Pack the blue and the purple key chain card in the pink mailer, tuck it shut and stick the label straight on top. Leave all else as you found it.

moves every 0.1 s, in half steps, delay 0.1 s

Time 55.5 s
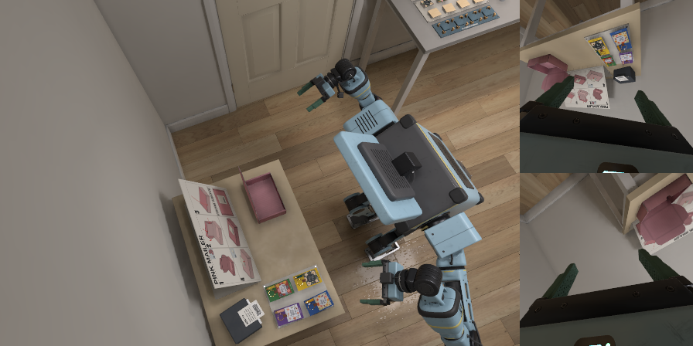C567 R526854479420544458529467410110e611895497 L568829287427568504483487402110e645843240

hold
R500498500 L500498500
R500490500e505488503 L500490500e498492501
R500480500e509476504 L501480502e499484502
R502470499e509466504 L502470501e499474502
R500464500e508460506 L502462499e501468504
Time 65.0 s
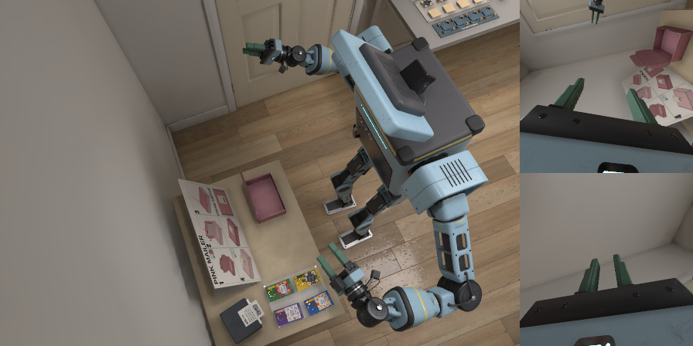C567 R467792500409459493542409500026e588837520 L534795307443499582470594481077e639818282

R445562488450512476500e440482532 L505532486551488480500
R442568476453510469500e431488520 L504536484550486479500
R441574466457506462500 L504536484548482477500
R446576450462498458500 L504532484546482478500
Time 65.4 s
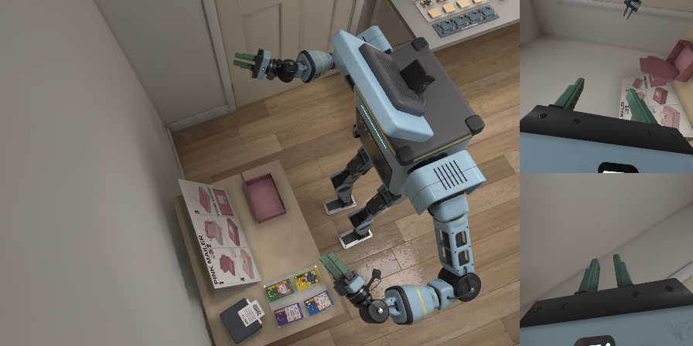C567 R455806496403479512524408530026e574835524 L535802304434479572485598514077e646826291

R449580439465492455500 L504538482548480477500
R454574429471488452500 L504536482545478476500
R459568424475484451500 L502538483543478474500
R476546446483488467500 L501526487528486482500
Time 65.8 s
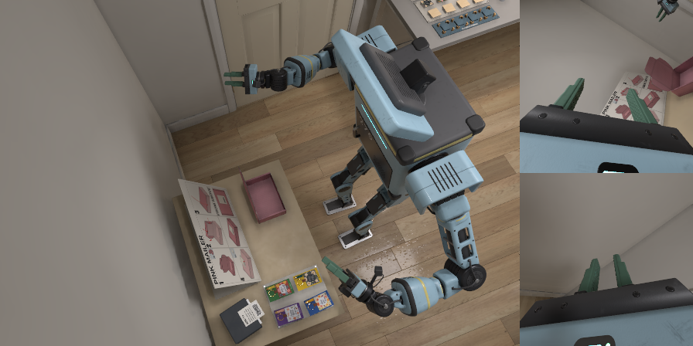C567 R445823482401515507490414551026e557830525 L536810301420470552497589546077e654830299

R492518477492494486500 L500510494513494493500
L502500499
hold
R499502498 L500500500499500498500
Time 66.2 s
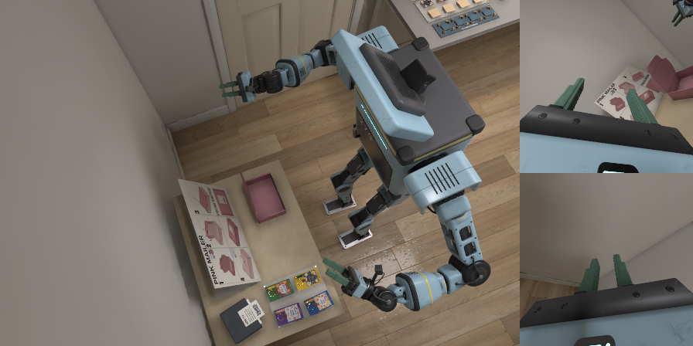C567 R443827478403526502479419555026e554829525 L536813299416470545499584554077e656830300

R490520470494490485500 L500514494512492491500
R480544433489480466500 L503530487530482480500
R481552412488472456500 L504542482540476471500
R490550406490466453500 L505542480539476467500
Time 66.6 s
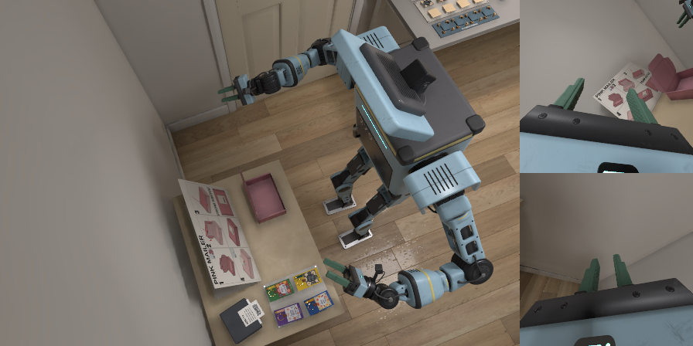C567 R441833468409541491461426556026e544825524 L537817298410473534502575566077e661829304

R496544408492462454500 L505544480537474468500
R501538411495460456500 L505544480536474466500
R508534413498458459500e437486465 L508546481536474464500
R513528416500456461500e441492456 L508546483534474464500
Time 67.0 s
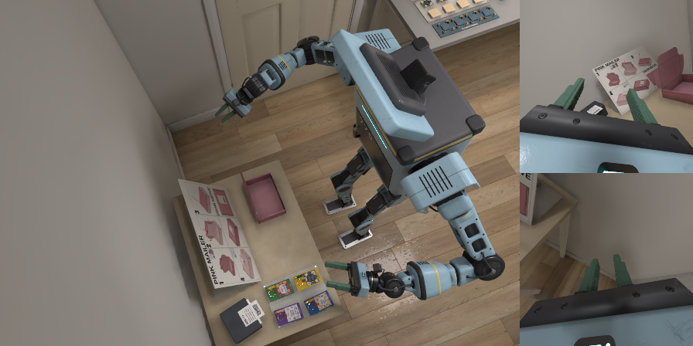C567 R441842449433567468427447542026e530820519 L538826293401491511504552585077e668822303

R518524421501454463500 L510548483532472463500
R520512428501454465500 L510546483529472461500
R526514433503452466500 L512550482529474459500
R527510439504452468500 L512550482529474459500
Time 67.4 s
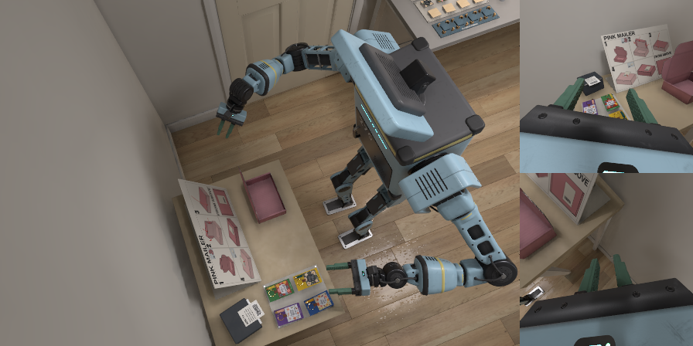C567 R445847433467582452406470513026e518818508 L539837290402518492498530595077e669812295

R529506447504452468500 L512550484528474457500
R530500455504452470500 L515550486526474456500
R524498465504456474500 L515548486524476457500e446436438
R520498472503466481500 L515548488523476455500e436436438
